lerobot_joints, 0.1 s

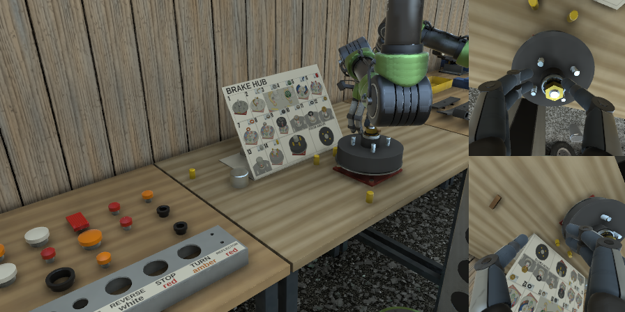R joints -19 -19 126 -32 -83 -127, 378 -180 203, 0 0 -100, -80 60 0, 59, tips 0 -39 145, 12 38 146, -12 37 146. L joints -38 -15 115 27 -69 136, 316 -20 151, -1 0 -100, 19 -98 0, 44, tips 0 32 146, 12 -30 147, -12 -29 147. Torso joints 837. Base. Camera -415 961 618, 74 -52 -43, -59 -81 -5
{"right_j1.pos": -19.1, "right_j2.pos": -18.5, "right_j3.pos": 125.7, "right_j4.pos": -32.4, "right_j5.pos": -83.5, "right_j6.pos": -126.8, "right_grip.pos": 47, "right_thumb_x.pos": 0.0, "right_thumb_y.pos": -39.1, "right_thumb_z.pos": 145.3, "right_index_x.pos": 11.5, "right_index_y.pos": 37.6, "right_index_z.pos": 146.5, "right_middle_x.pos": -11.5, "right_middle_y.pos": 37.3, "right_middle_z.pos": 146.2, "left_j1.pos": -37.6, "left_j2.pos": -15.4, "left_j3.pos": 114.6, "left_j4.pos": 27.1, "left_j5.pos": -69.5, "left_j6.pos": 135.8, "left_grip.pos": 35, "left_thumb_x.pos": 0.0, "left_thumb_y.pos": 32.1, "left_thumb_z.pos": 145.5, "left_index_x.pos": 11.5, "left_index_y.pos": -29.6, "left_index_z.pos": 146.6, "left_middle_x.pos": -11.5, "left_middle_y.pos": -29.4, "left_middle_z.pos": 146.5, "t1.pos": 837.1, "forward.pos": 0.0, "left.pos": 0.0, "turn_left.pos": 0.0}

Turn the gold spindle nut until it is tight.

{"right_j1.pos": -19.1, "right_j2.pos": -18.5, "right_j3.pos": 125.7, "right_j4.pos": -32.4, "right_j5.pos": -83.5, "right_j6.pos": -126.8, "right_grip.pos": 47, "right_thumb_x.pos": 0.0, "right_thumb_y.pos": -38.9, "right_thumb_z.pos": 145.2, "right_index_x.pos": 11.5, "right_index_y.pos": 37.9, "right_index_z.pos": 146.5, "right_middle_x.pos": -11.5, "right_middle_y.pos": 37.7, "right_middle_z.pos": 146.2, "left_j1.pos": -42.8, "left_j2.pos": -15.9, "left_j3.pos": 114.9, "left_j4.pos": 23.5, "left_j5.pos": -66.4, "left_j6.pos": 142.6, "left_grip.pos": 23, "left_thumb_x.pos": 0.0, "left_thumb_y.pos": 26.0, "left_thumb_z.pos": 144.5, "left_index_x.pos": 11.5, "left_index_y.pos": -25.6, "left_index_z.pos": 145.5, "left_middle_x.pos": -11.5, "left_middle_y.pos": -25.4, "left_middle_z.pos": 145.5, "t1.pos": 837.1, "forward.pos": 0.0, "left.pos": 0.0, "turn_left.pos": 0.0}
